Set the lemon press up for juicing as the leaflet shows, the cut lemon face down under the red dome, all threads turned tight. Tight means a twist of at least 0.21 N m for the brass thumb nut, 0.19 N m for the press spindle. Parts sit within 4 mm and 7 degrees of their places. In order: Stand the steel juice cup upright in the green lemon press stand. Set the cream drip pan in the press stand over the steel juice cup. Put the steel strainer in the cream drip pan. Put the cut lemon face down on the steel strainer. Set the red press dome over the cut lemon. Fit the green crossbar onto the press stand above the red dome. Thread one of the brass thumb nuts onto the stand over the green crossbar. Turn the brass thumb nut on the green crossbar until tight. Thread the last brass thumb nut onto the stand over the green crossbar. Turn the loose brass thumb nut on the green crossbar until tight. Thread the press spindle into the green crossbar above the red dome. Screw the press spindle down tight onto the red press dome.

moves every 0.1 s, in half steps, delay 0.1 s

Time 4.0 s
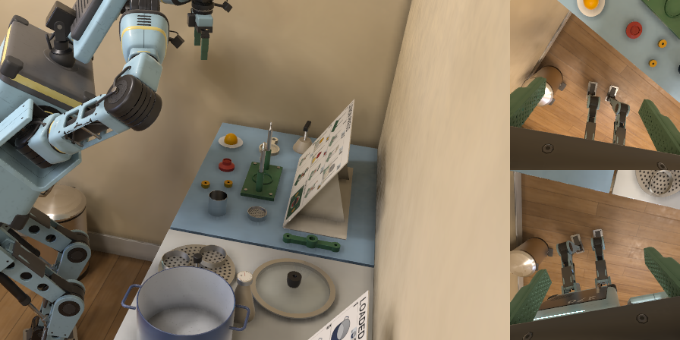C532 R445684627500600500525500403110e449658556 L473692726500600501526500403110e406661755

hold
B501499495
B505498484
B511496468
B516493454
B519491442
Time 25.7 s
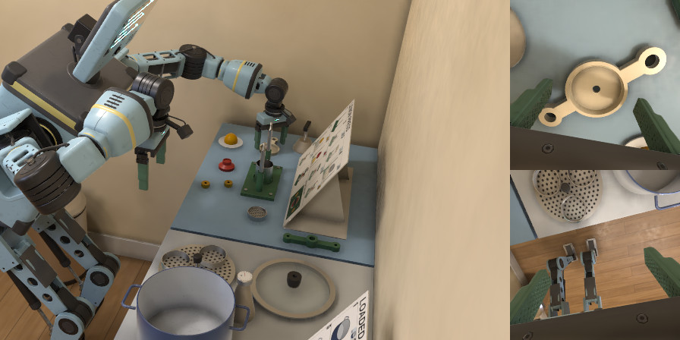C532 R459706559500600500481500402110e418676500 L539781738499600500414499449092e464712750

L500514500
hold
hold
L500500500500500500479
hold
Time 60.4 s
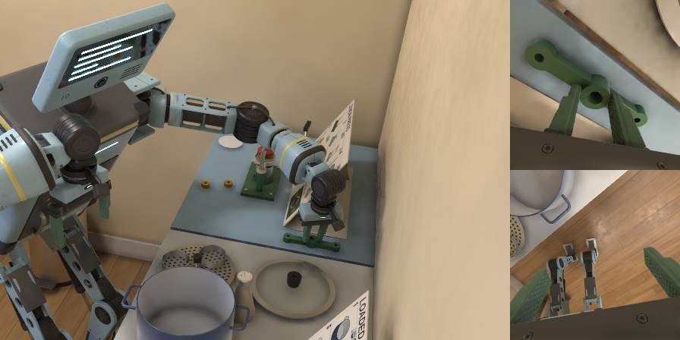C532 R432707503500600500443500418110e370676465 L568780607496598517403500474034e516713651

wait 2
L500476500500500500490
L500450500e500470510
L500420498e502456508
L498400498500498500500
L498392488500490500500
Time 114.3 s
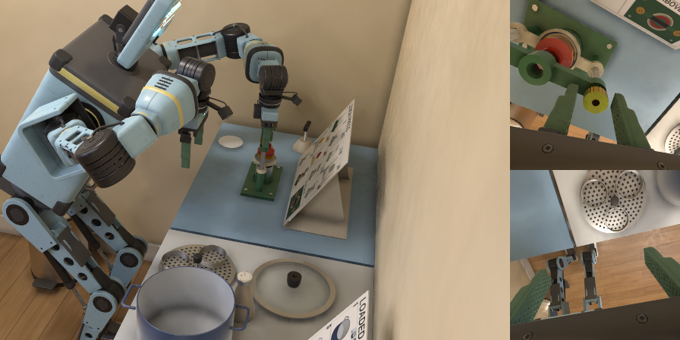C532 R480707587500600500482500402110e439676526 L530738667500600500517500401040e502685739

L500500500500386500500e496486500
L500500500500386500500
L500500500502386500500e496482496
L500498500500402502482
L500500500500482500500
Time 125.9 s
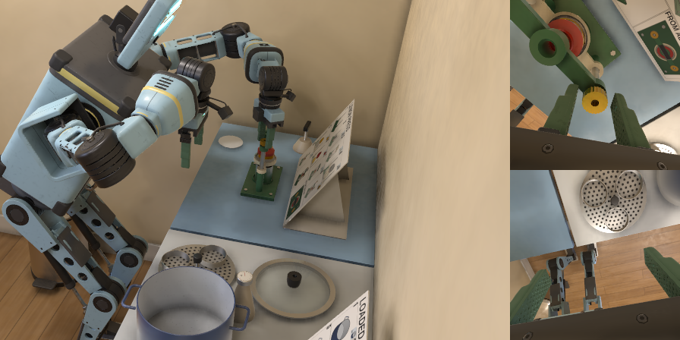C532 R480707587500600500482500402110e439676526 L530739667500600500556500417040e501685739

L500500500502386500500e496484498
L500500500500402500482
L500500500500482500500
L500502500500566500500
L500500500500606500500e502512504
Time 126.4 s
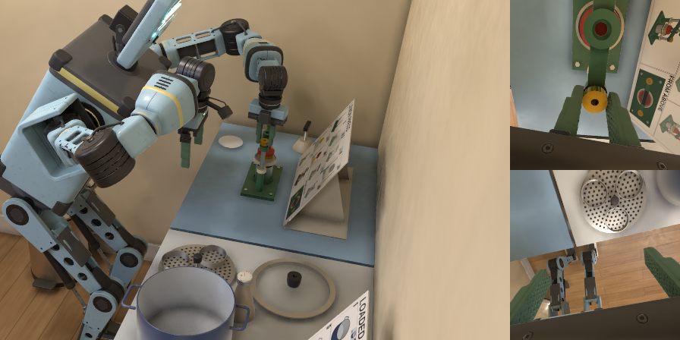C532 R480706587500600500482500402110e439676526 L530738667500600500592500462027e501682739

L500500500498616500500
L500500500498616500494e502510502
L500500500498614500500
L500500500498614498500
L500500500498616500500e502510502
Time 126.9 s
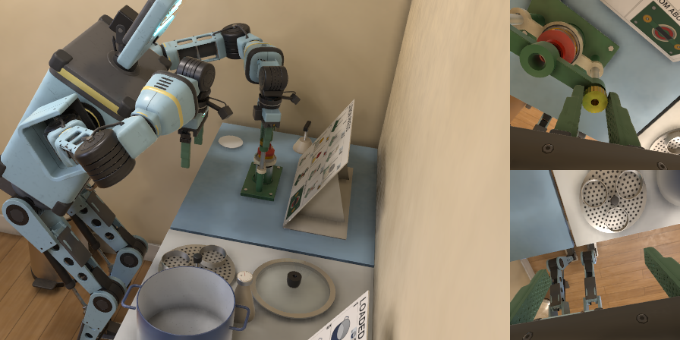C532 R480707587500600500482500402110e439676526 L530739667500600500511500401027e502686739

L500500502498616500500
L500500502498614500500
L500500502500614500500e502510500
L500500502500614500500
L500500502498614500500
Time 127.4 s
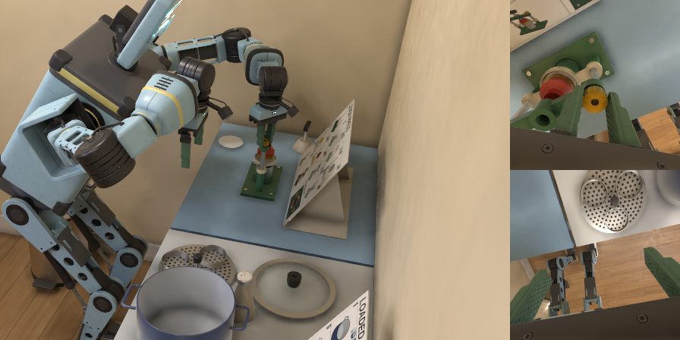C532 R480707586500600500482500402110e439676526 L530739667500600500417500444027e502689739

L500500502498614500500e502512502
L500500502500614500500
L500500502500616498500e502508498
L500500502500616498500
L502500502498614500500e502504500
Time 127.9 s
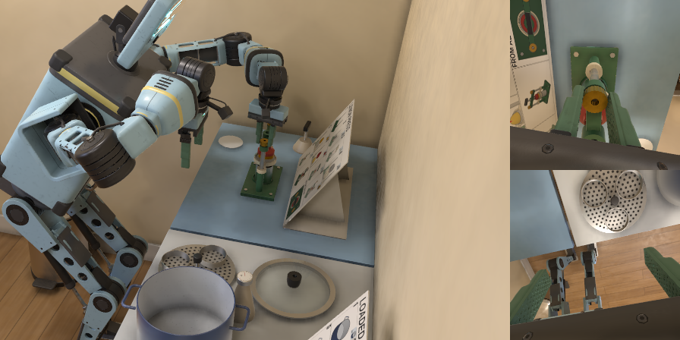C532 R480707586500600500482500402110e439676526 L529739667500600500411500546027e503692739

L502500502498614500500
L502500502498614498500
L502500502500614498500e500504502
L502502502498614498500
L502502500498614498500
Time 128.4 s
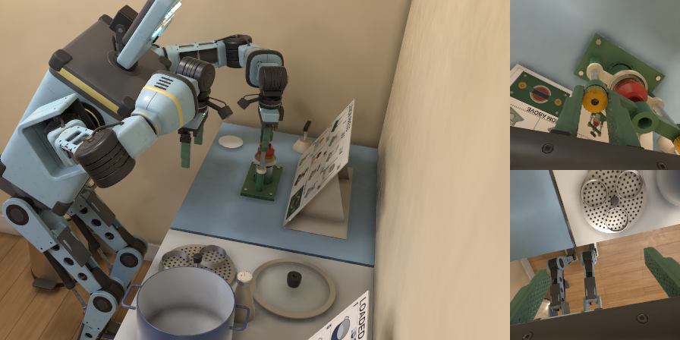C532 R480706587500600500482500402110e439676526 L529739667500600500498500600027e503694739

L502502500500616500500e500508502
L502502500500616500500
L502502500498606500500
L502500500498566500500e500504502
L502500500500524500500
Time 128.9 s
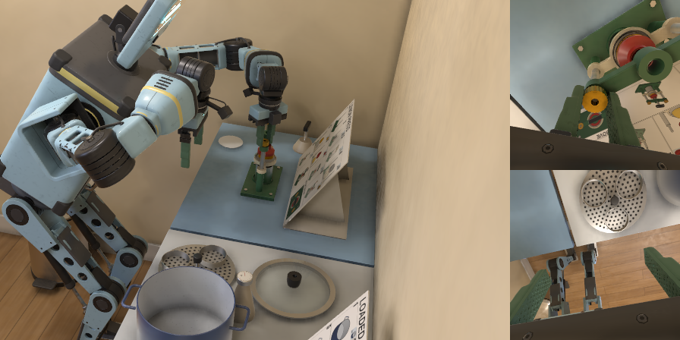C532 R480707587500600500482500402110e439676526 L530739667500600500584500555027e504697739

L502500500500504500500
hold
L502500500500490500513
L502500500500450500500
L500500500500408500500e498492504
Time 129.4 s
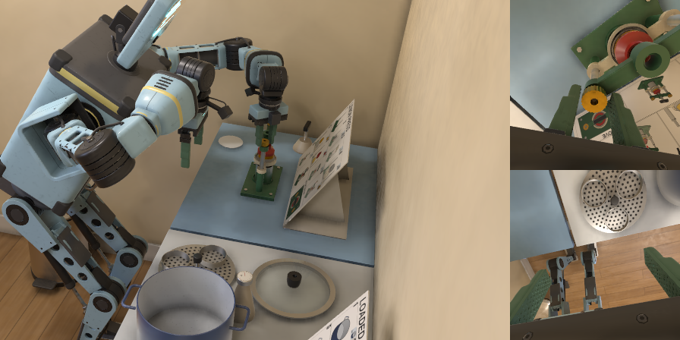C532 R480706587500600500482500402110e439676526 L530739667500600500582500557040e504697739

L498500500500386500500
L498500500500382500500
L500502500502384500500e498490502
L500500500502384502500
L500500498500382500500
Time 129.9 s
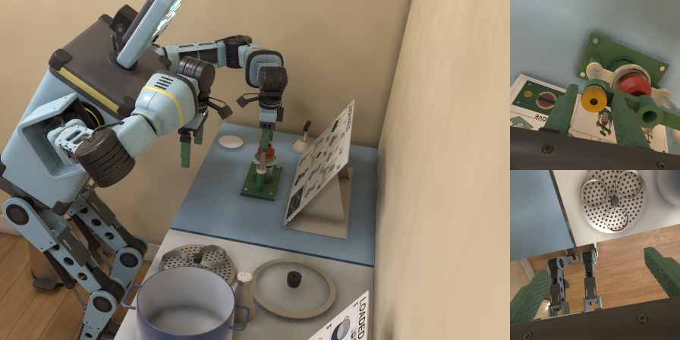C532 R480706587500600500482500402110e439676526 L530739667500600500491500600040e503695739

L500502500500382500500e500490500
L500500500502384500500
L500498500502384500500
L500498500500382500500e498490500
L500500500500382502500
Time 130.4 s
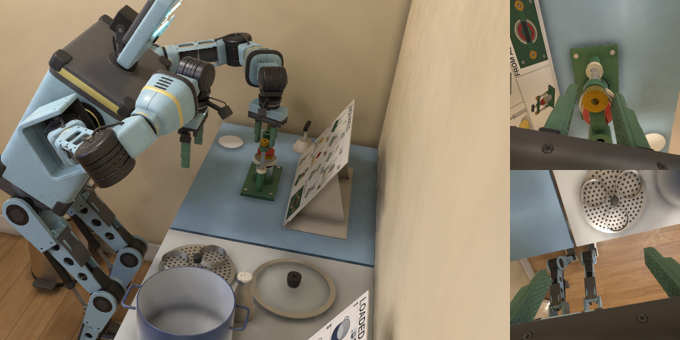C532 R480706587500600500482500402110e439676526 L530739667500600500407500537040e503693739

L500500500500384502500e498490500
L500502500502384500500
L500500500502384500500e498486498
L500498500500384500500
L500500500500382500500e496484502
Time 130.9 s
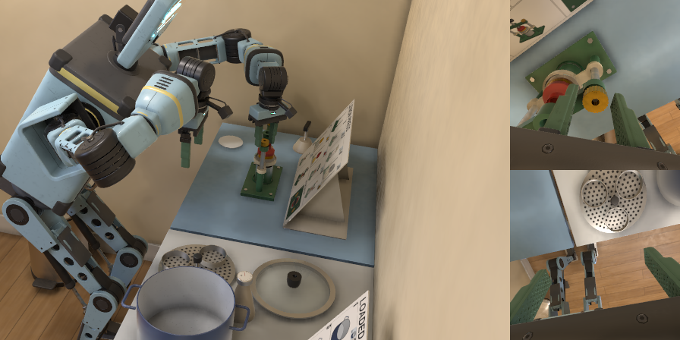C532 R480706587500600500482500402110e439676526 L530739667500600500424500434040e503690739

L500502500500382500500
L500498500500384500500
L500500500500384502500e498488498
L500500500500382502500
L500500500502382500500
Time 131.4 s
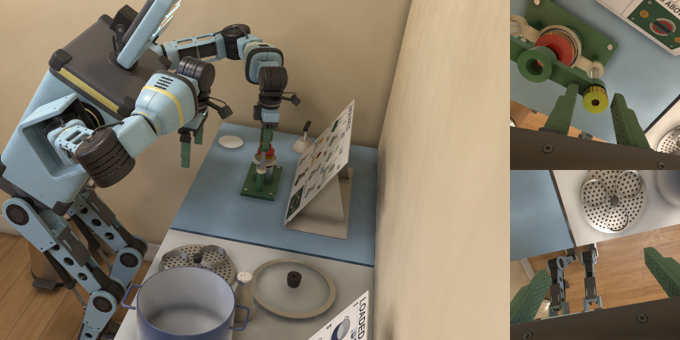C532 R480706587500600500482500402110e439676526 L530739667500600500525500403040e502686739

L500500500502384500500e496484498
L500500500500384500500
L500498500500382500500
L500500500500400502476e496486498
L500500500500482500500
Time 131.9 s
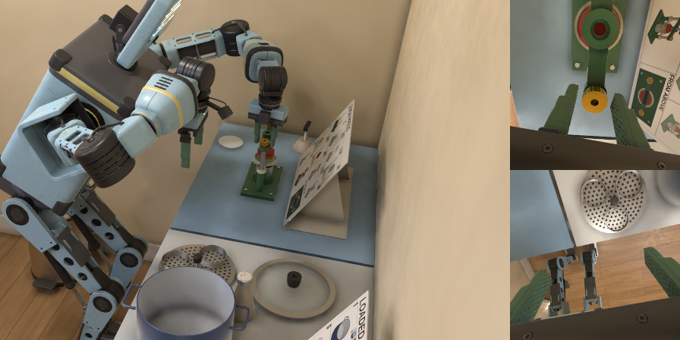C532 R480707587500600500482500402110e439676526 L530739667500600500597500477040e501683739

L500500500500570498500
L500500500498610500500e504514502
L500500500498618500500
L500500500498620500500
L500500500500620498500e502510502
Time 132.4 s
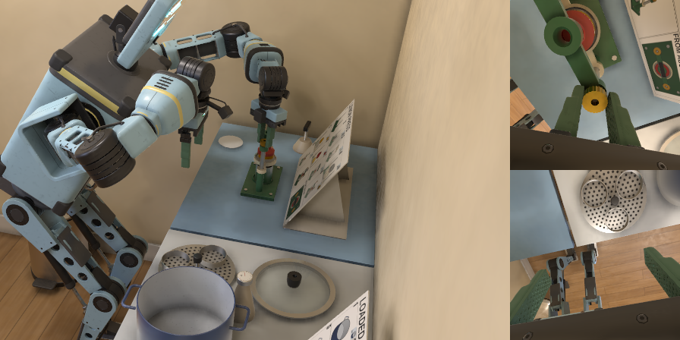C532 R480706587500600500482500402110e439676526 L530739667500600500559500419027e501685739

L500500500498618498500
L500500500498618500500
L500500500498620500500e502512502
L500500502498620500500
L500500502498618500500
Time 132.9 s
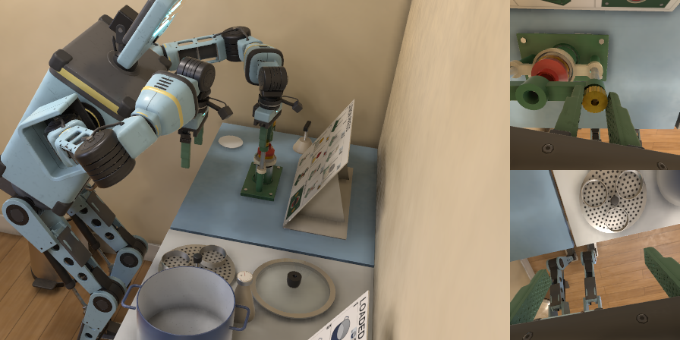C532 R480707587500600500482500402110e439676526 L530739667500600500452500412027e502688739

L500500502498618500500e502508500
L500500502498620500500
L500500502498620500500
L500500502500618500500e502508498
L500500502500618500500
